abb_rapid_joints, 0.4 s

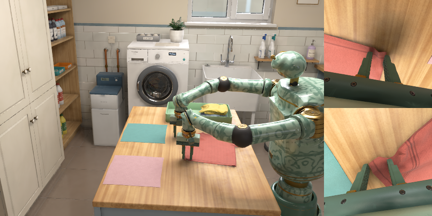R joints 106 9 -113 50 135 -91 -20, 645 -116 15, 0 0 -100, -100 9 0, 40. L joints 96 20 -89 70 119 -105 -13, 604 121 15, 0 -1 -100, 99 -10 0, 26. Torso joints 250. Base. Camera 654 1440 778, 6 -93 -36, -100 -7 1
T_ROB_R: MoveAbsJ [106.3,9.3,-113.1,50.0,135.4,-90.9,-20.4], vmax, fine, tool0;
T_ROB_R: g_MoveTo 40.2;
T_ROB_L: MoveAbsJ [95.9,20.3,-88.7,69.6,118.7,-105.0,-13.3], vmax, fine, tool0;
T_ROB_L: g_MoveTo 25.7;
Set_torso [250.3];
Set_base [0.0,0.0,0.0];

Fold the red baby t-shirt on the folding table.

T_ROB_R: MoveAbsJ [106.9,10.6,-113.4,53.2,134.4,-89.7,-19.0], vmax, fine, tool0;
T_ROB_R: g_MoveTo 30.3;
T_ROB_L: MoveAbsJ [95.9,20.8,-88.9,70.8,118.6,-104.9,-12.6], vmax, fine, tool0;
Set_base [0.0,0.2,0.0];
